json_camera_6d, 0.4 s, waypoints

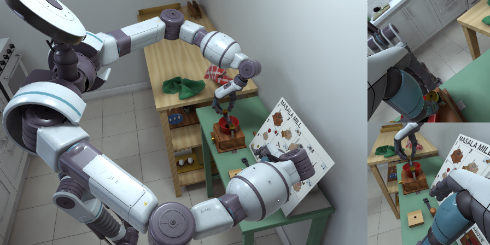R 276 168 1206, -44 55 71, 36 -62 70, 119, tips 21 -14 152, 30 130 154, 6 130 154. L 203 -67 1555, 11 76 63, 99 -12 -3, 21, tips 22 -36 153, 35 -78 155, 10 -78 155. Base. Camera 1111, -11 -77 -63
{"right": {"position": [0.276, 0.168, 1.206], "rotation": [-0.823, -0.562, -0.081, 0.355, -0.622, 0.698], "gripper": 0.119, "thumb": [0.021, -0.014, 0.152], "index": [0.030, 0.130, 0.154], "middle": [0.006, 0.130, 0.154]}, "left": {"position": [0.203, -0.067, 1.555], "rotation": [-0.058, -0.632, 0.773, 0.992, -0.124, -0.027], "gripper": 0.021, "thumb": [0.022, -0.036, 0.153], "index": [0.035, -0.078, 0.155], "middle": [0.010, -0.078, 0.155]}, "base": [0.000, 0.000, 0.000]}

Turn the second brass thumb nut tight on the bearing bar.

{"right": {"position": [0.276, 0.167, 1.206], "rotation": [-0.823, -0.562, -0.081, 0.355, -0.621, 0.699], "gripper": 0.119, "thumb": [0.021, -0.014, 0.152], "index": [0.030, 0.130, 0.154], "middle": [0.006, 0.130, 0.155]}, "left": {"position": [0.202, -0.075, 1.549], "rotation": [-0.787, -0.323, 0.525, 0.607, -0.558, 0.566], "gripper": 0.028, "thumb": [0.022, -0.034, 0.153], "index": [0.034, -0.082, 0.155], "middle": [0.010, -0.081, 0.154]}, "base": [0.000, 0.000, 0.000]}
